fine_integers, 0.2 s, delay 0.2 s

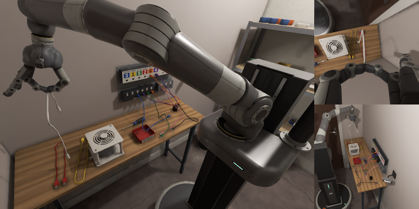R 600 -497 1255, 22 -4 -98, 95 -24 22, 0, tips 0 -15 158, 30 103 173, 0 4 162, -30 95 176. Base. Camera 568 162 1562, -52 -66 -55, -81 58 7
59977,-49711,125466,23451,18237,2233,0,0,-1475,15794,3034,10304,17337,0,361,16174,-3034,9463,17630,0,0,0

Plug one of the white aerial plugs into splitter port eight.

56403,-49116,132361,23853,17403,2549,0,0,472,14424,3034,10802,16993,0,-2756,13345,-3034,9450,17577,-2,0,-1
